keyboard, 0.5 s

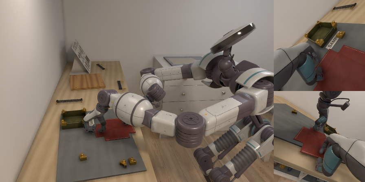R -15 735 1216, -14 99 -3, -99 -14 -7, 8, tips 24 38 133, 27 78 135, 8 54 93. L -204 733 1120, 16 99 -2, 97 -16 -17, 8, tips 24 -38 133, 27 -79 135, 8 -54 93. Base. Camera 744, 1 39 92, 100 -3 0

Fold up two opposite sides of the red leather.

R> a7 r3 s2 index -1 1 1 L> d7 r4 w2 x1 index -1 0 0
